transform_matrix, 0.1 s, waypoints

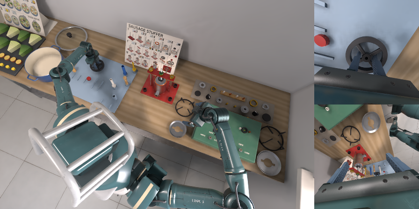R 442 -185 325, 10 41 -91, -100 2 -10, 110. L 439 633 41, 1 0 -100, 94 33 1, 33. Base. Camera 137 -178 1081, 29 20 -93, 61 -80 2
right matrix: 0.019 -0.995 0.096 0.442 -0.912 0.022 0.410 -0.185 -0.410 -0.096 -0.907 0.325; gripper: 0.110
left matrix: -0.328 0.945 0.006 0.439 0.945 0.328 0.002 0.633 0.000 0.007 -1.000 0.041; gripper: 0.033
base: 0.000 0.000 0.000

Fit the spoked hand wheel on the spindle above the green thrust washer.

right matrix: 0.020 -0.995 0.097 0.442 -0.912 0.022 0.410 -0.185 -0.410 -0.096 -0.907 0.325
left matrix: -0.337 0.941 -0.004 0.441 0.941 0.337 -0.006 0.625 -0.004 -0.005 -1.000 0.065; gripper: 0.000
